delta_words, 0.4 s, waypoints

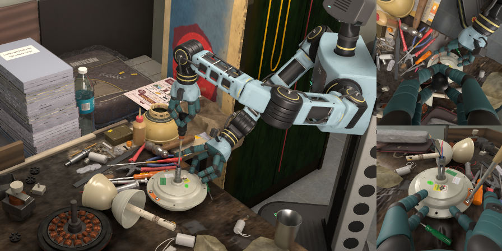R 105 1099 1447, -64 49 -59, -67 0 74, 97, tips 19 -28 131, 19 85 120, -19 28 131, -19 -28 131. L 50 933 1485, -1 100 0, 92 1 -39, 0, tips 19 4 129, 19 -5 131, -19 -4 130, -19 5 131. Camera 1172, 4 54 84, 100 -7 0

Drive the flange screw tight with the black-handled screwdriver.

R left 1 down 6 away 1 tipaway 0 open 1t500500500i500500500m500499500r500498501 L left 1 down 3 near 1 cw 57 tipright 1t499471479i500543458m500542460r500457459
